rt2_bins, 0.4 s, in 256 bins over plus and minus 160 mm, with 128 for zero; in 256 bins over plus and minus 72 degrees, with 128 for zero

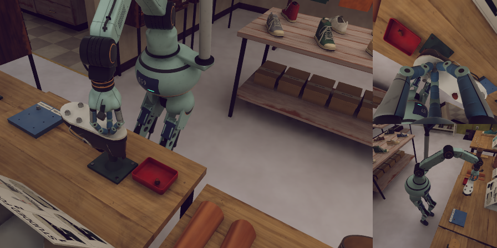R 523 302 978, -1 0 -100, 27 -96 0, 8, tips 0 -12 147, 11 5 146, -10 6 146. Base. Camera 946 901 1561, -64 -47 -61, -63 77 6

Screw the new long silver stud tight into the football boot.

0 128 127 130 128 127 81 231 128 116 133 140 135 134 116 136 134 128 128 128
